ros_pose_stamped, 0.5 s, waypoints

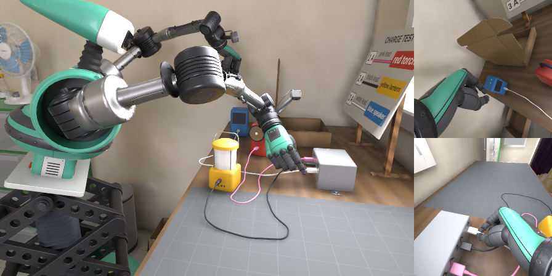R 649 -320 46, 50 -31 -81, -56 -83 -2, 0, tips 15 39 125, 16 54 126, 6 43 74, -10 40 66, -21 39 60. L 600 85 252, -3 20 -98, -93 -36 -4, 0, tips 15 -38 124, 17 -57 125, 6 -43 74, -10 -40 66, -22 -39 59. Base. Camera 182 -910 351, 30 91 -29, 95 -32 -1
right_pose: {position: {x: 0.6488, y: -0.3204, z: 0.0457}, orientation: {x: 0.908, y: -0.282, z: 0.298, w: 0.081}}
right_gripper: {position: 0.0000}
right_thumb: {thumb_x: 0.0147, thumb_y: 0.0386, thumb_z: 0.1250}
right_index: {index_x: 0.0162, index_y: 0.0543, index_z: 0.1262}
right_middle: {middle_x: 0.0063, middle_y: 0.0433, middle_z: 0.0744}
right_ring: {ring_x: -0.0101, ring_y: 0.0397, ring_z: 0.0657}
right_little: {little_x: -0.0212, little_y: 0.0389, little_z: 0.0596}
left_pose: {position: {x: 0.6002, y: 0.0845, z: 0.2519}, orientation: {x: -0.822, y: 0.560, z: 0.070, w: 0.075}}
left_gripper: {position: 0.0000}
left_thumb: {thumb_x: 0.0152, thumb_y: -0.0378, thumb_z: 0.1243}
left_index: {index_x: 0.0165, index_y: -0.0565, index_z: 0.1252}
left_middle: {middle_x: 0.0064, middle_y: -0.0434, middle_z: 0.0744}
left_ring: {ring_x: -0.0097, ring_y: -0.0403, ring_z: 0.0656}
left_little: {little_x: -0.0216, little_y: -0.0395, little_z: 0.0592}
base: {forward: 0.0000, left: 0.0000, turn_left: 0.000}

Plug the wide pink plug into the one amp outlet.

right_pose: {position: {x: 0.6556, y: -0.3245, z: 0.0453}, orientation: {x: 0.906, y: -0.288, z: 0.299, w: 0.081}}
right_thumb: {thumb_x: 0.0187, thumb_y: 0.0684, thumb_z: 0.1103}
right_index: {index_x: 0.0228, index_y: 0.0226, index_z: 0.1102}
right_middle: {middle_x: 0.0063, middle_y: 0.0433, middle_z: 0.0690}
right_ring: {ring_x: -0.0101, ring_y: 0.0402, ring_z: 0.0609}
right_little: {little_x: -0.0202, little_y: 0.0399, little_z: 0.0543}
left_pose: {position: {x: 0.6004, y: 0.0843, z: 0.2517}, orientation: {x: -0.822, y: 0.560, z: 0.070, w: 0.075}}
left_gripper: {position: 0.0003}
left_thumb: {thumb_x: 0.0153, thumb_y: -0.0374, thumb_z: 0.1243}
left_index: {index_x: 0.0165, index_y: -0.0567, index_z: 0.1252}
left_middle: {middle_x: 0.0064, middle_y: -0.0434, middle_z: 0.0739}
left_ring: {ring_x: -0.0097, ring_y: -0.0403, ring_z: 0.0658}
left_little: {little_x: -0.0214, little_y: -0.0395, little_z: 0.0593}
base: {forward: -0.0001, left: 0.0001, turn_left: 0.000}
